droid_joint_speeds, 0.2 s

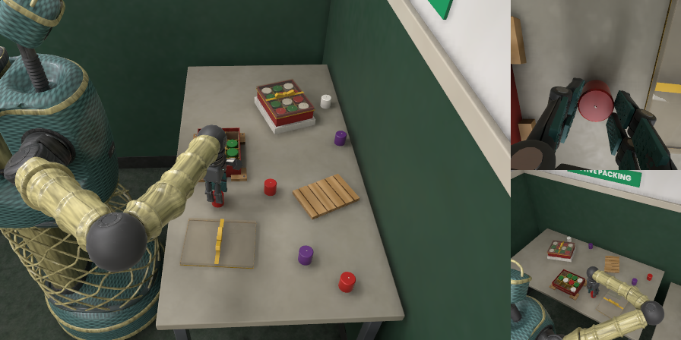R joints 117 46 65 128 -78 -75 -90, 565 -124 55, 1 0 -100, -22 -98 -1, 41. Torso joints 512. Base. Camera 698 -1057 1098, -1 71 -71, 100 2 1

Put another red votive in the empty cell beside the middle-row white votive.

[0.00, 0.00, 0.00, 0.00, 0.00, 0.00, 0.00, 0.74, 0.000, 0.000, 0.000, 0.00]
